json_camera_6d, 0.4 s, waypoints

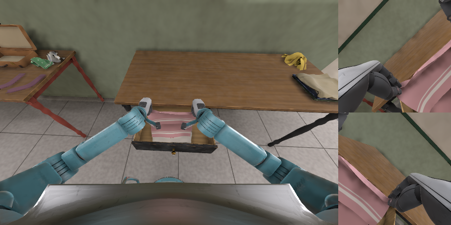R 130 -3 595, 1 30 96, 4 -95 29, 0, tips 16 40 124, 22 50 126, 5 39 120. L -104 -10 600, 1 29 96, -4 96 -29, 0, tips 14 -37 124, 21 -48 125, 5 -48 124. Base. Head 0 55. Camera 1400, 0 -57 -82
{"right": {"position": [0.130, -0.003, 0.595], "rotation": [-0.999, -0.035, 0.026, 0.041, -0.955, 0.294], "gripper": 0.000, "thumb": [0.016, 0.040, 0.124], "index": [0.022, 0.050, 0.126], "middle": [0.005, 0.039, 0.120]}, "left": {"position": [-0.104, -0.010, 0.600], "rotation": [0.999, 0.037, -0.022, -0.042, 0.955, -0.292], "gripper": 0.000, "thumb": [0.014, -0.037, 0.124], "index": [0.021, -0.048, 0.125], "middle": [0.005, -0.048, 0.124]}, "base": [0.000, 0.000, 0.000], "head": [-0.001, 0.960]}

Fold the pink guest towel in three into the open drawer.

{"right": {"position": [0.133, -0.011, 0.628], "rotation": [-0.999, -0.032, 0.024, 0.038, -0.963, 0.266], "gripper": 0.000, "thumb": [0.020, 0.075, 0.104], "index": [0.018, 0.023, 0.110], "middle": [0.005, 0.037, 0.119]}, "left": {"position": [-0.102, -0.018, 0.634], "rotation": [0.999, 0.037, -0.021, -0.042, 0.964, -0.263], "gripper": 0.000, "thumb": [0.020, -0.076, 0.103], "index": [0.018, -0.023, 0.110], "middle": [0.005, -0.037, 0.117]}, "base": [0.000, 0.000, 0.000], "head": [-0.001, 0.959]}
